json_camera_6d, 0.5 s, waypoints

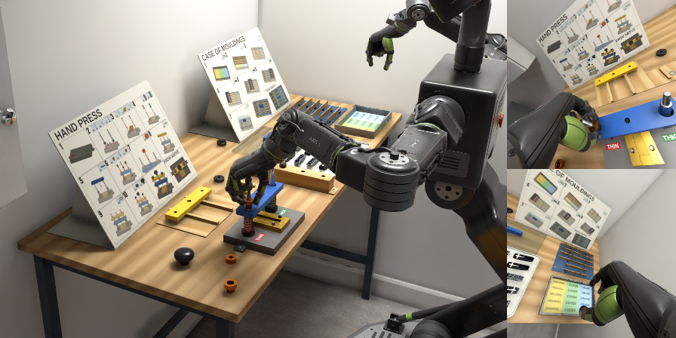R 397 -333 2089, -3 91 42, -69 -32 65, 27, tips 15 18 125, 15 75 126, 7 44 74, -10 40 66, -21 39 60. L -11 68 1507, -1 89 46, 98 9 -16, 16, tips 15 -30 125, 24 -61 125, 6 -61 124, -10 -43 56, -22 -42 51. Base. Camera 828, 2 -90 -43
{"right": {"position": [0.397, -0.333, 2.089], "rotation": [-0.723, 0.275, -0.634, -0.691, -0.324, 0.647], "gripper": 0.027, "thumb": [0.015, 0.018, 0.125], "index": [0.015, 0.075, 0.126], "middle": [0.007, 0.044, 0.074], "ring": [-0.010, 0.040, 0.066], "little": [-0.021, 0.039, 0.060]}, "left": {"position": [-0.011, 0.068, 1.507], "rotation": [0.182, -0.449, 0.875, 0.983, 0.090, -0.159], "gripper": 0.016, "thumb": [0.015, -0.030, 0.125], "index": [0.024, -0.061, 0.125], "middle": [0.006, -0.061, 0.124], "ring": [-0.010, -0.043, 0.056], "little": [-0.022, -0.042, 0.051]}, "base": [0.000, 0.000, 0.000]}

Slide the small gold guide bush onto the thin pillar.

{"right": {"position": [0.396, -0.332, 2.089], "rotation": [-0.723, 0.275, -0.634, -0.691, -0.322, 0.648], "gripper": 0.027, "thumb": [0.016, 0.018, 0.125], "index": [0.015, 0.076, 0.126], "middle": [0.006, 0.044, 0.074], "ring": [-0.010, 0.040, 0.065], "little": [-0.021, 0.039, 0.059]}, "left": {"position": [-0.012, 0.066, 1.507], "rotation": [0.181, -0.450, 0.875, 0.983, 0.087, -0.159], "gripper": 0.002, "thumb": [0.016, -0.033, 0.124], "index": [0.024, -0.060, 0.125], "middle": [0.006, -0.060, 0.124], "ring": [-0.010, -0.043, 0.056], "little": [-0.022, -0.042, 0.051]}, "base": [0.000, 0.000, 0.000]}
